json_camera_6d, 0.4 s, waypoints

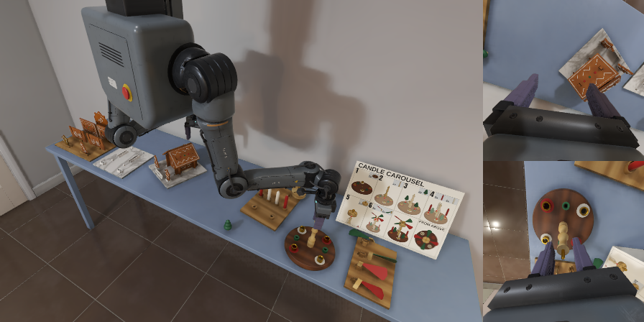R 298 240 1050, -3 80 59, 18 -58 80, 36. L -218 -113 1345, -4 81 59, -96 -20 21, 94. Base. Camera 1755, 4 -80 -59
{"right": {"position": [0.298, 0.240, 1.050], "rotation": [-0.983, -0.132, 0.125, 0.179, -0.579, 0.795], "gripper": 0.036}, "left": {"position": [-0.218, -0.113, 1.345], "rotation": [-0.286, 0.558, -0.779, -0.957, -0.201, 0.208], "gripper": 0.094}, "base": [0.000, 0.000, 0.000]}

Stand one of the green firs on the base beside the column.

{"right": {"position": [0.276, 0.205, 1.022], "rotation": [-0.999, -0.038, -0.017, 0.009, -0.591, 0.806], "gripper": 0.040}, "left": {"position": [-0.217, -0.113, 1.345], "rotation": [-0.286, 0.558, -0.779, -0.957, -0.200, 0.208], "gripper": 0.094}, "base": [0.000, 0.000, 0.000]}
